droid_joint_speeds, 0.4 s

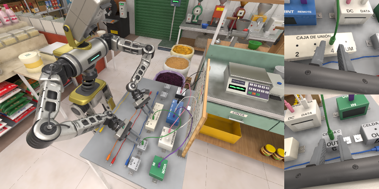R joints 78 54 -123 121 -10 -65 112, 481 -222 60, 86 1 -50, 1 -100 0, 27. L joints 84 14 -115 106 22 -66 102, 485 -28 72, 72 -22 -66, -29 -96 0, 27. Torso joints 468. Base. Camera 638 -545 747, -28 67 -69, 92 39 1

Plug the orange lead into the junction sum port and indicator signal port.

[0.34, 0.37, -0.03, 0.45, 0.65, 0.07, -1.00, 0.76, 0.42, 0.23, -0.06, 0.47, 0.66, 0.01, -0.54, 0.75, 0.002, 0.000, 0.000, 0.000]
